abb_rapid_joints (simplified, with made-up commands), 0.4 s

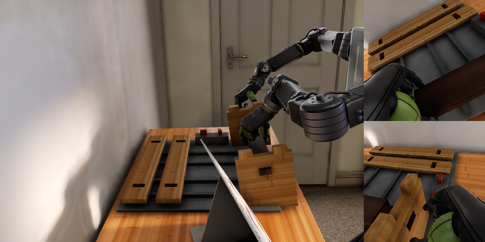R joints 101 91 -124 109 119 -28 12, 410 -328 139, -7 66 -75, 99 -4 -13, 35, tips 15 12 125, 15 81 126, 6 43 74, -10 41 66, -21 39 60. L joints 76 19 -89 111 -133 80 -84, 424 -54 134, -15 -22 -96, -99 5 14, 32, tips 15 -14 124, 15 -78 125, 6 -45 63, -10 -43 56, -22 -42 51. Torso joints 451. Base. Camera 625 1031 599, 4 -94 -33, -100 -2 -6
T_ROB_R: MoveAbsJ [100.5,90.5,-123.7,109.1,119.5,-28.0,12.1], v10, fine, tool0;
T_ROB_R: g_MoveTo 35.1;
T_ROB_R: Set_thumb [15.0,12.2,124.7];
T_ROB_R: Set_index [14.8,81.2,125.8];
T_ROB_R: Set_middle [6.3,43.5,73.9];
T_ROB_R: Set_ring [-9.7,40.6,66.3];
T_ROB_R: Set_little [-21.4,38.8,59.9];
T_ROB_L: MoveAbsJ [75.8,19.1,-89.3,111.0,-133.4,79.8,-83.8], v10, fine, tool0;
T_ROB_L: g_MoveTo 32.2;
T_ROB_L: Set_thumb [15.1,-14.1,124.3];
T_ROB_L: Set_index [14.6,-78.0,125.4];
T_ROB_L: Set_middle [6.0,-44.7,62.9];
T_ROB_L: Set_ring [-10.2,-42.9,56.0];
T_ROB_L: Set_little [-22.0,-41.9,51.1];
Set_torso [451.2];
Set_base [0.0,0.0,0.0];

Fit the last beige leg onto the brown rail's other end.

T_ROB_R: MoveAbsJ [99.9,90.3,-124.1,109.8,119.2,-26.1,13.4], v20, fine, tool0;
T_ROB_R: g_MoveTo 35.0;
T_ROB_R: Set_thumb [14.8,12.3,124.8];
T_ROB_R: Set_middle [6.3,43.5,74.0];
T_ROB_R: Set_little [-21.2,38.7,60.0];
T_ROB_L: MoveAbsJ [75.9,19.1,-89.2,111.0,-133.3,79.9,-83.8], v10, fine, tool0;
T_ROB_L: g_MoveTo 17.1;
T_ROB_L: Set_thumb [16.0,-26.8,122.5];
T_ROB_L: Set_index [16.0,-64.2,123.6];
T_ROB_L: Set_middle [6.0,-44.8,63.5];
T_ROB_L: Set_ring [-10.6,-42.4,56.3];
T_ROB_L: Set_little [-21.6,-41.9,51.0];
